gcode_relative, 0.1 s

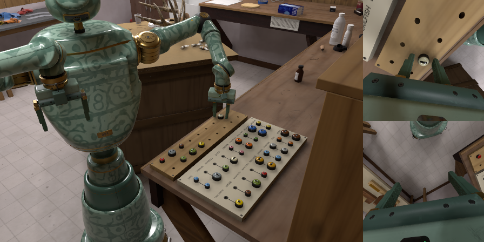R 324 -126 236, 0 0 -100, 0 100 0, 110. L 223 496 17, 0 0 -100, -67 -74 0, 42. Base. Camera 1139 -138 699, -76 36 -54, 45 89 -3

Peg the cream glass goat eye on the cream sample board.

G4 P0
